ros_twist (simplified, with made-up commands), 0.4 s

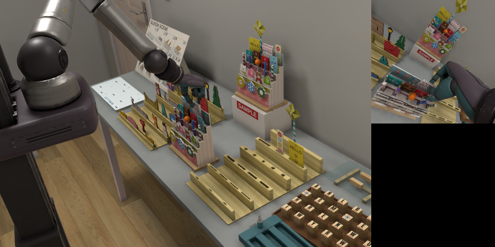R 509 195 223, 6 1 -100, 99 10 6, 2, tips 15 34 125, 16 57 126, 6 45 65, -10 42 57, -21 41 52. Base. Camera 81 -1037 917, 25 82 -51, 92 -36 -13

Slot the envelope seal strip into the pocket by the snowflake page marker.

twist: {linear: {x: 0.057, y: -0.085, z: 0.061}, angular: {x: 0.00, y: 0.13, z: 0.00}}
gripper: {position: 0.008}
thumb: {thumb_x: 0.000, thumb_y: -0.001, thumb_z: 0.000}
index: {index_x: 0.001, index_y: 0.009, index_z: -0.002}
middle: {middle_x: 0.000, middle_y: -0.004, middle_z: 0.013}
ring: {ring_x: 0.000, ring_y: -0.007, ring_z: 0.013}
little: {little_x: 0.001, little_y: -0.006, little_z: 0.010}
cmd_vel: {linear: {x: 0.000, y: 0.000}, angular: {z: 0.000}}
